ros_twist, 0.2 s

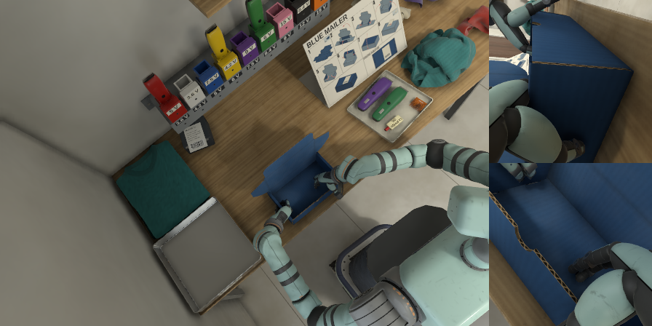R 408 77 28, -32 15 -94, 91 31 -27, 80, tips 13 -9 104, 18 84 105, 4 83 105. L 462 251 29, 58 -7 -81, -8 99 -14, 4, tips 8 -32 102, 16 -48 104, 4 -50 105. Base. Camera 176 319 1268, 38 -5 -92, -56 -81 -19

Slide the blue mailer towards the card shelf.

right_twist: {linear: {x: 0.010, y: -0.001, z: -0.004}, angular: {x: 0.00, y: 0.01, z: 0.00}}
right_gripper: {position: 0.079}
right_thumb: {thumb_x: 0.000, thumb_y: 0.000, thumb_z: 0.000}
right_index: {index_x: 0.000, index_y: 0.000, index_z: 0.000}
right_middle: {middle_x: 0.000, middle_y: 0.000, middle_z: 0.000}
left_twist: {linear: {x: 0.009, y: -0.001, z: -0.005}, angular: {x: 0.00, y: 0.01, z: 0.00}}
left_gripper: {position: 0.000}
left_thumb: {thumb_x: -0.001, thumb_y: -0.012, thumb_z: -0.010}
left_index: {index_x: -0.003, index_y: 0.008, index_z: -0.007}
left_middle: {middle_x: 0.000, middle_y: 0.005, middle_z: -0.003}
cmd_vel: {linear: {x: 0.141, y: 0.008}, angular: {z: 0.00}}
